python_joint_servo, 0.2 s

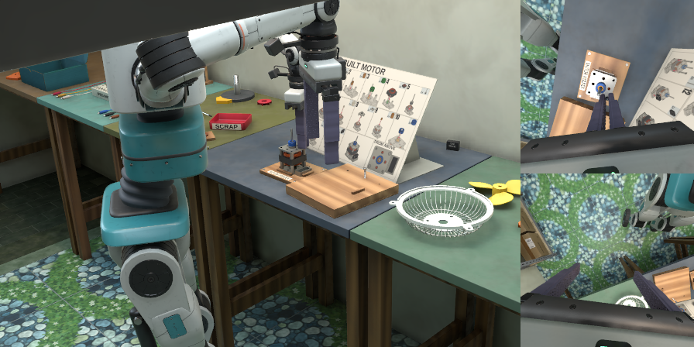R joints 0 111 17 118 -63 95 -148, 331 -386 318, 0 0 -100, 0 100 0, 128. L joints 99 46 -116 110 -90 70 -152, 425 213 92, 0 0 -100, 57 82 0, 8. Torso joints 400. Base. Camera 46 -1541 771, 13 91 -39, 98 -17 -6
right.servo_j([0.008, 1.935, 0.305, 2.052, -1.103, 1.661, -2.586])
right.gripper.move(0.128)
left.servo_j([1.736, 0.810, -2.020, 1.920, -1.576, 1.221, -2.658])
left.gripper.move(0.008)
torso.move(0.400)
base.move(0.000, 0.000, 0.000)

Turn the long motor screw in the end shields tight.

right.servo_j([0.011, 1.933, 0.304, 2.052, -1.103, 1.662, -2.586])
left.servo_j([1.728, 0.813, -2.011, 1.923, -1.581, 1.227, -2.925])
left.gripper.move(0.023)
